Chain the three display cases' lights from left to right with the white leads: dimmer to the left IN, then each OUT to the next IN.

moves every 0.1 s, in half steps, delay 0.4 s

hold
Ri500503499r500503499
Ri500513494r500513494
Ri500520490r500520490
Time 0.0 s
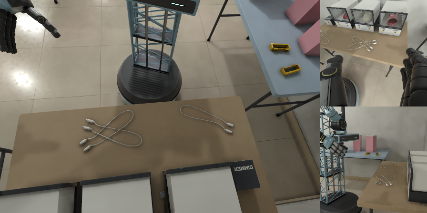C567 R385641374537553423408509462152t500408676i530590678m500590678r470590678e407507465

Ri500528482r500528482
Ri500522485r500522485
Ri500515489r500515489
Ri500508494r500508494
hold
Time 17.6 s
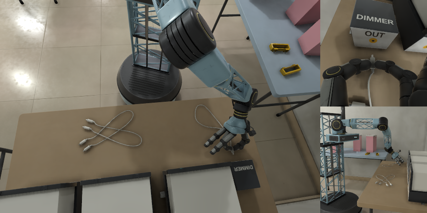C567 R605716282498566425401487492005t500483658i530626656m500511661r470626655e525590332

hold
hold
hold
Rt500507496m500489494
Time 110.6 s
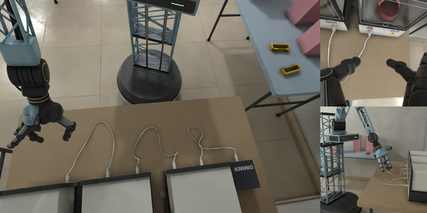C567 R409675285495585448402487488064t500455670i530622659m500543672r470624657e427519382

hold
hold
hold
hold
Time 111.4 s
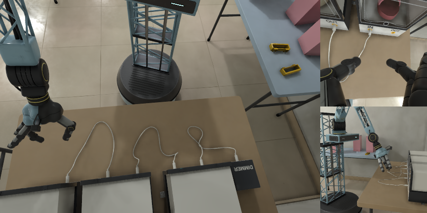C567 R409675285495586449402487488064t500456670i530622659m500543672r470624657e426519383

hold
hold
hold
hold
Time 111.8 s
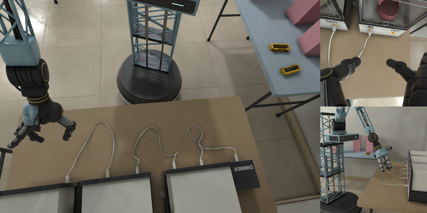C567 R409675285495586449402487488064t500456670i530622659m500543672r470624657e426519383

done
